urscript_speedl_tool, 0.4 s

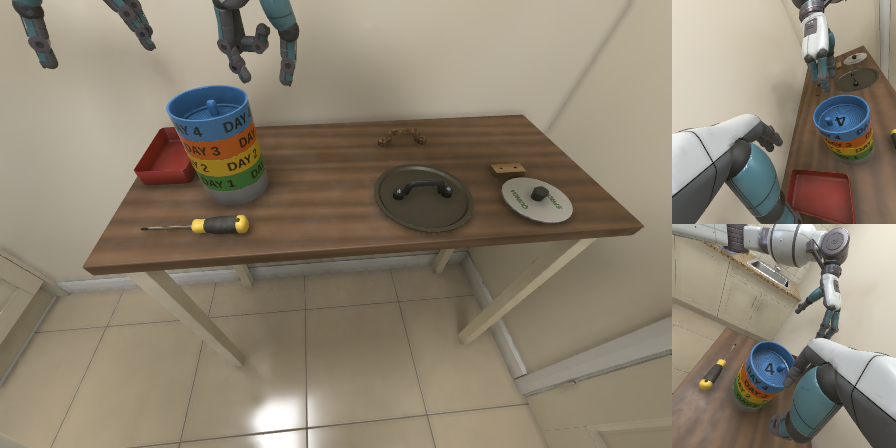R -117 171 472, 0 100 1, -99 -1 16, 30, tips 21 23 154, 21 93 155, 9 54 93. L -402 152 523, 0 100 0, -78 0 -62, 119, tips 21 16 151, 30 -131 152, 6 -133 153. Base. Camera 397, 0 76 65, 100 0 0

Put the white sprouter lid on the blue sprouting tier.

speedl(in_tool([-0.011, -0.231, 0.031, -0.01, 0.00, 0.36]), a=5) # right
rq_move(189) # right
set_thumb([0.000, 0.000, 0.000]) # right
set_index([0.000, 0.000, 0.000]) # right
set_middle([0.000, 0.000, 0.000]) # right
speedl(in_tool([0.000, 0.000, 0.000, 0.00, 0.00, 0.00]), a=5) # left
rq_move(0) # left
set_thumb([0.000, 0.000, 0.000]) # left
set_index([0.000, 0.000, 0.000]) # left
set_middle([0.000, 0.000, 0.000]) # left
set_base([0.000, 0.000, 0.000])
